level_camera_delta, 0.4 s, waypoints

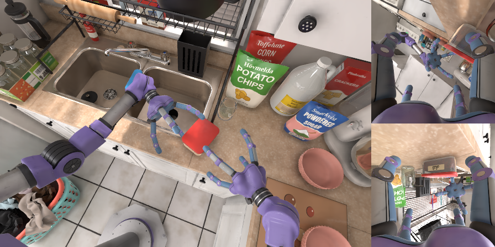R 170 674 190, -39 45 81, -77 -64 -1, 195, tips 0 -110 179, 110 0 179, 0 109 179, -110 0 179. L -10 667 277, 61 16 -77, 11 95 28, 195, tips 0 110 179, 110 0 179, 0 -110 179, -110 0 179. Camera 1714, 2 90 43, 100 -2 0

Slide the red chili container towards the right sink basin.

R506489491496516498499t500500500i500500500m500499500r500500500 L518501471500509500500t500499500i500500500m500500500r500500500
